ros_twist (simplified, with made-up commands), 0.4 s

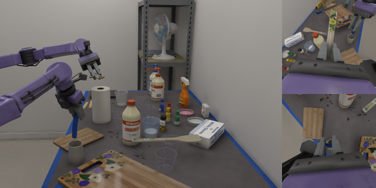R 416 -324 999, 37 22 -90, 51 -86 0, 23. L 573 -158 1112, -1 -85 -53, -93 21 -31, 19. Camera 97 -1255 1391, 53 79 -30, 84 -55 1

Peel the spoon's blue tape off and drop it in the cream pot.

right_twist: {linear: {x: 0.005, y: 0.004, z: -0.066}, angular: {x: 0.00, y: 0.00, z: -0.02}}
right_gripper: {position: 0.013}
left_twist: {linear: {x: 0.000, y: 0.000, z: 0.000}, angular: {x: 0.00, y: 0.00, z: 0.00}}
left_gripper: {position: 0.000}
